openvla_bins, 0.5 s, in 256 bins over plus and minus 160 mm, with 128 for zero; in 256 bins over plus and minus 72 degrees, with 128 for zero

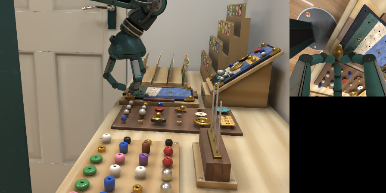R -41 -16 848, 5 96 28, 100 -2 -10, 17, tips 0 -17 136, 14 8 136, -14 8 136. Base. Camera 248, 2 -96 -27

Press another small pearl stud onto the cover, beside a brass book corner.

132 138 97 125 78 116 31 128 128 128 128 128 128 128 128 128 128 128 128
